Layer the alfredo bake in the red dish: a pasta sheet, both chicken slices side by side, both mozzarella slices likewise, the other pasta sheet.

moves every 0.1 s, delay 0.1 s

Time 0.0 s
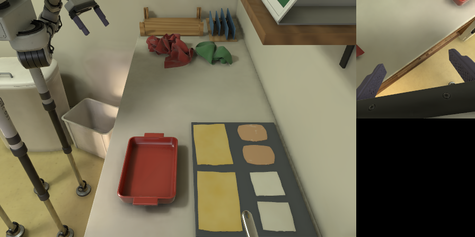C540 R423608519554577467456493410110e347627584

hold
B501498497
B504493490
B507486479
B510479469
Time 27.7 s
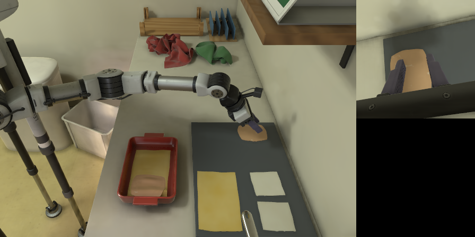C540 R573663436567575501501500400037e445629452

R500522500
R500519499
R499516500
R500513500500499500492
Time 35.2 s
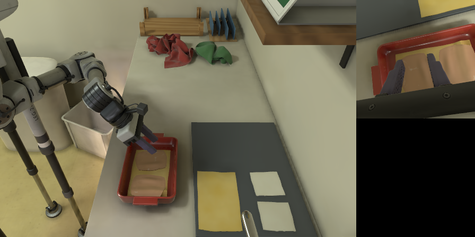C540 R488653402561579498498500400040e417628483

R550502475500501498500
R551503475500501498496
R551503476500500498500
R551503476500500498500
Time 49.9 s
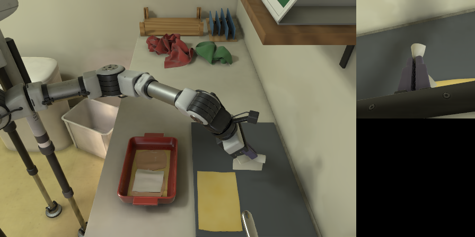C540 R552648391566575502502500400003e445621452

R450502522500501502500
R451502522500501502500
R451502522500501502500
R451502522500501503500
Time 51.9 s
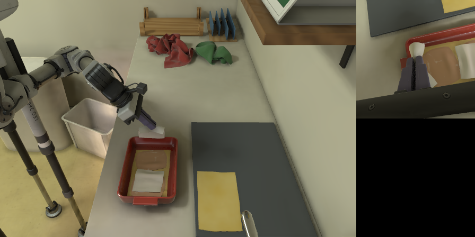C540 R482650421561579499498500400003e398628494

hold
hold
hold
hold
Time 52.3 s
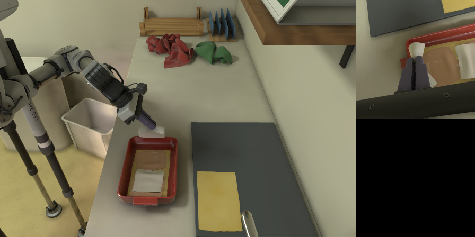C540 R482650421561579499498500400003e398628494

R500511496
R500521491
R500525485
R499522480
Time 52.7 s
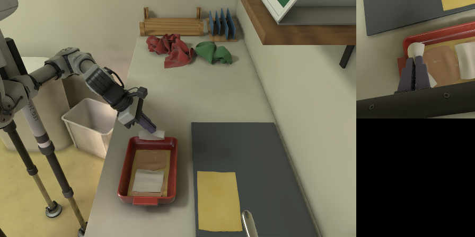C540 R483655419561579499498500400003e400631493

R499519477
R499517477
R499515480
R499512484499500500537
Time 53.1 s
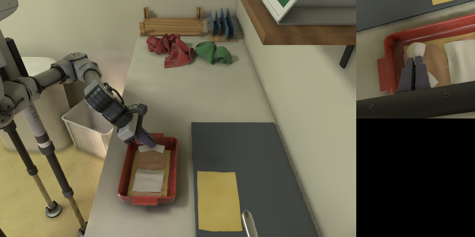C540 R482663410561580499498500400003e407634489

R500507490
hold
hold
hold
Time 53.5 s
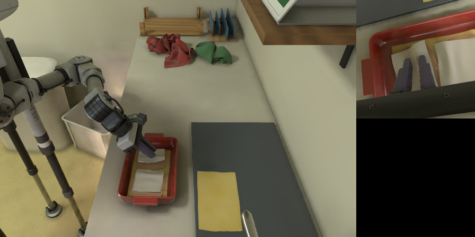C540 R482666406561579499498500400027e409635488

hold
hold
hold
R496490500
R494478498
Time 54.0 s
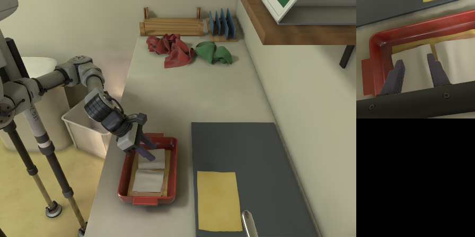C540 R482666406561579499498500400040e409635488

R501470490
R511470479501501500500
R523481470501501499500
R532494464
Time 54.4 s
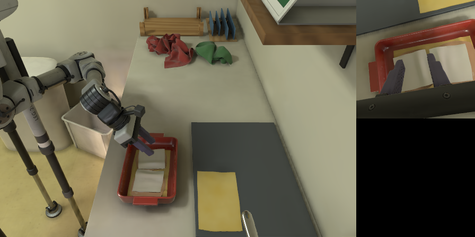C540 R484654400561579499497500400040e419627482

R537502462500501499500
R538504461500501498500
R538505461
R538504461499501498500
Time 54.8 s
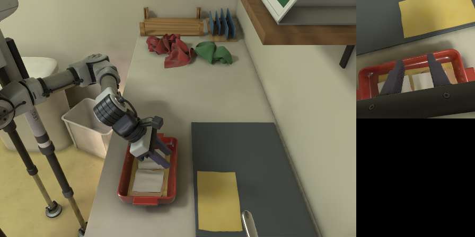C540 R499654385562578498497500400040e435626467

R538504462
R538505462500501498500
R538505462
R537506462500501498500
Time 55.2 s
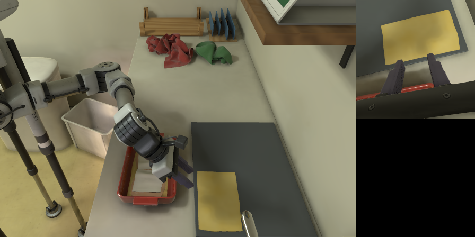C540 R515656369563577497496500400040e446625451

R535511464
R531515468
R523516475
R515513483
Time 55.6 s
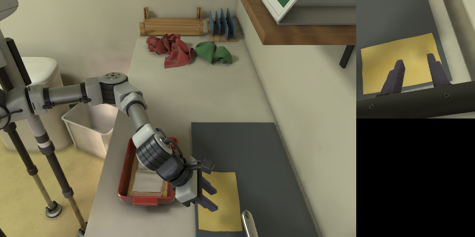C540 R529661354564577497495500400040e452626436

R508508492
hold
hold
hold
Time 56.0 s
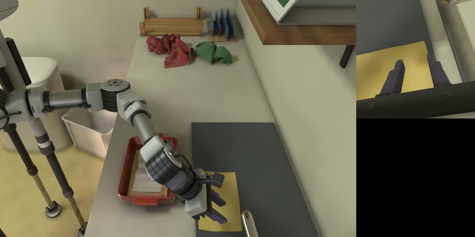C540 R532663351564577497495500400040e452627433

R502508500
R503517498500499500500
R503521498
R502519499
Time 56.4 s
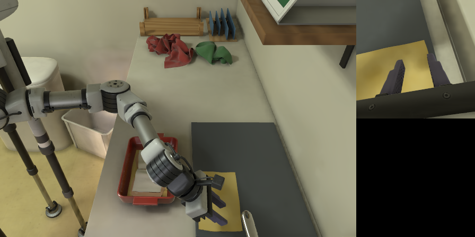C540 R532668351564577497496500400040e453630432

R500516500
R499513499500500500490
R500508500
R500504500500500500480
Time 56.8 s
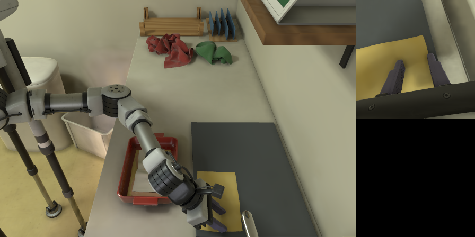C540 R533673351564576497496500400040e452633432

R500505500
R500505500500500501490
R500505500500500501490
R500505500500500501490
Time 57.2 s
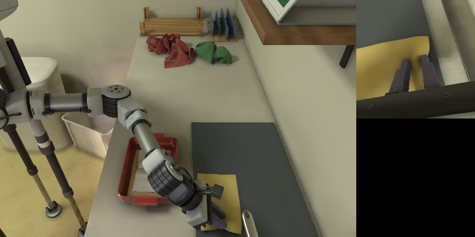C540 R533673351565576497496500400021e452633432

R500504500500500501490
R500504500500500501490
R500503500500500501490
R500503499500500501494
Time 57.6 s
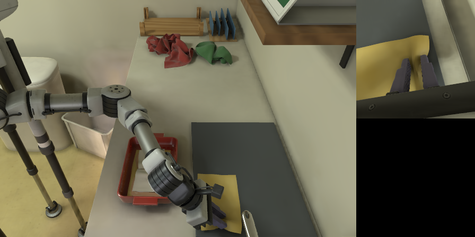C540 R533673351565576497496500400011e452633432

R500503499500500501494
R500503500500500500494
R500503500500500500492
hold
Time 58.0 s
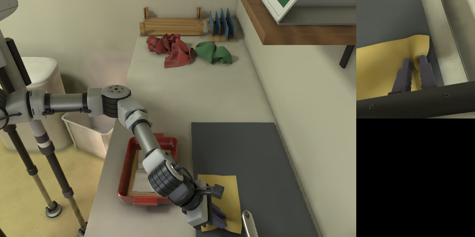C540 R533673351565576497496500400004e452633432

R499504500500500501495
hold
hold
R500492502
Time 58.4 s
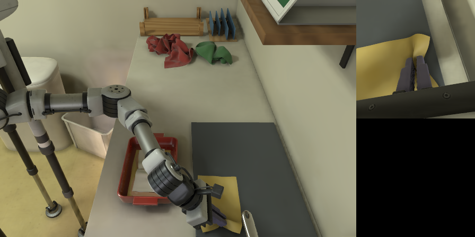C540 R533673351565576497496499400005e452633432

R500480505
R501463509
R501453511
R501449512
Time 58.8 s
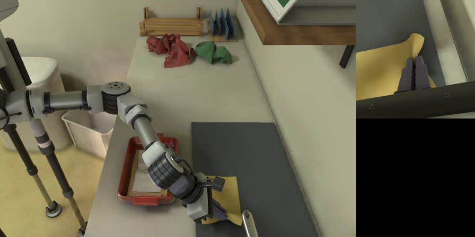C540 R533663353564576497496499400003e452626435

R501449512
R501448512501500500500
R500447513
R498450517
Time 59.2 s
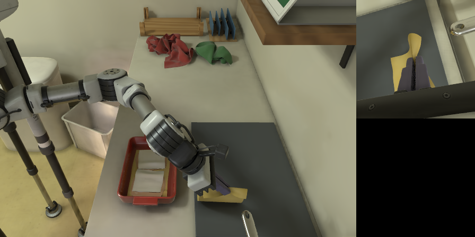C540 R533641358564577497496500400003e451615437

R495455523
R488468533
R482482542
R479492548
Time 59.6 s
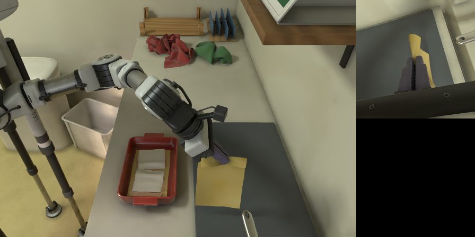C540 R529625369565576497496500400003e447609447

R478498549500499501500
R477501549
R476501549
R476501549
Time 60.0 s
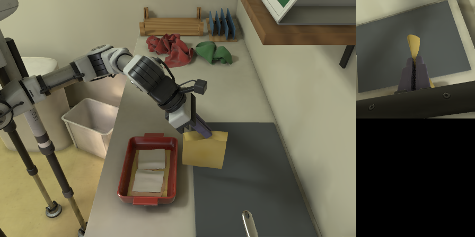C540 R520624389564576498497500400003e436612465

R477501549500500501500
R477501549
R477501548500499501500
R477501548500499501500
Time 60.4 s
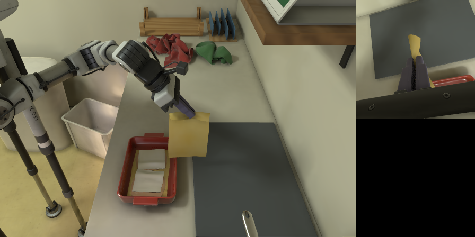C540 R510624410564577498497500400003e422616480

R476501548
R473503546
R469506540
R464512528
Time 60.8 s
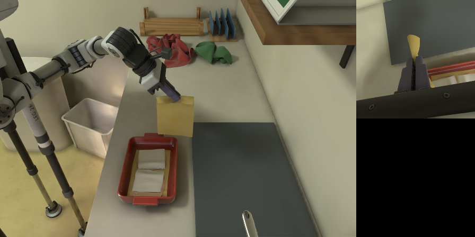C540 R499625429564577498497500400003e405622491

R461516515
R467515506
R477512502
R488507500
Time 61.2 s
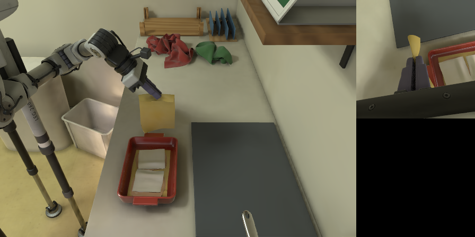C540 R485630435564577498497500400003e393628496

hold
hold
hold
hold
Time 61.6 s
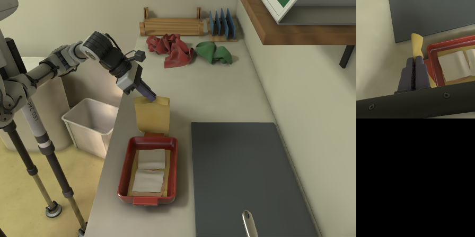C540 R483632435563577498497500400003e392628496

hold
hold
hold
hold
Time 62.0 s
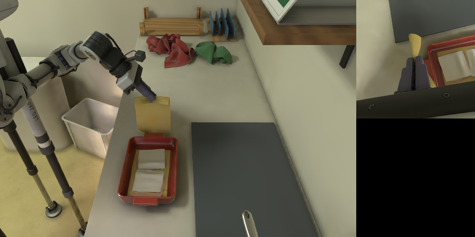C540 R483632435563577498497500400003e392628496

hold
hold
hold
hold
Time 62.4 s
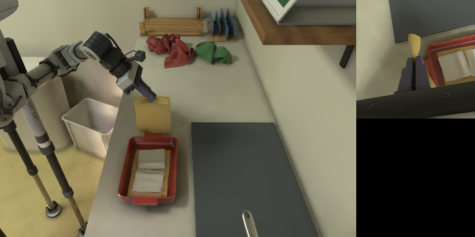C540 R483632435563577498497500400003e392628496

hold
hold
hold
hold
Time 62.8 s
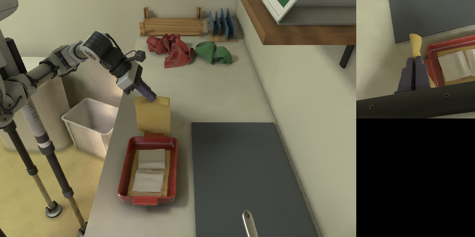C540 R483632435563577498497500400003e392628496

hold
hold
hold
hold
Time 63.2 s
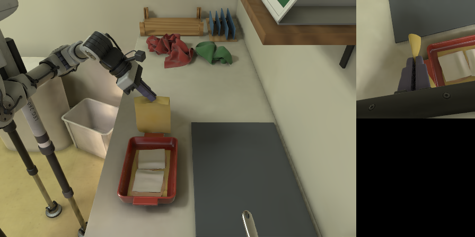C540 R483632435563577498497500400003e392628496

hold
hold
hold
hold
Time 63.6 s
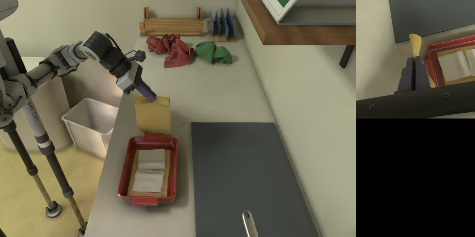C540 R483632435563577498497500400003e392628496

hold
hold
hold
R500502490
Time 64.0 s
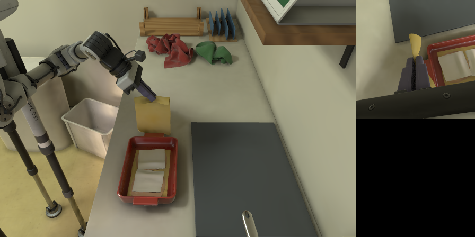C540 R483632435563577498497500400003e392628496

R499504479
R499506468
R499508462
R499512460
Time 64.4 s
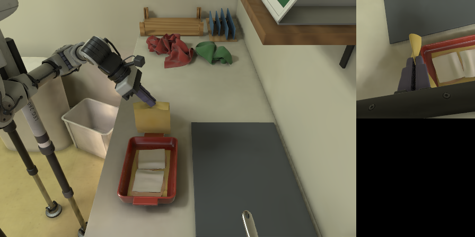C540 R483633425563577499498500400003e400626493

R499516461
R499519463
R499522464
R498524465
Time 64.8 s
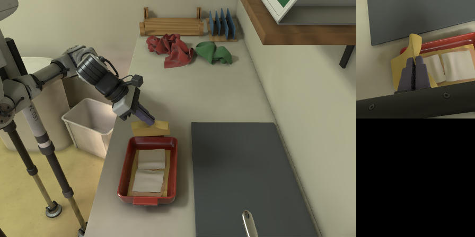C540 R482640409563577499498500400003e412626487

R498525466
R499526467
R499527468
R499527469
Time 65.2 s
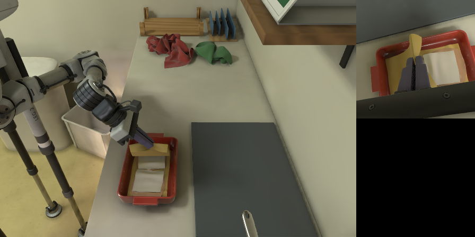C540 R482651395563577499498500400003e422628480

R498526471
R499521476
R499515483500500500537
R500508492
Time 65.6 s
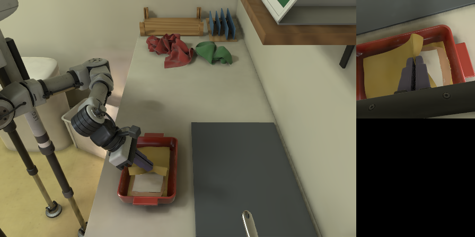C540 R482661384563577499498500400003e430631472

R500503497
hold
hold
hold
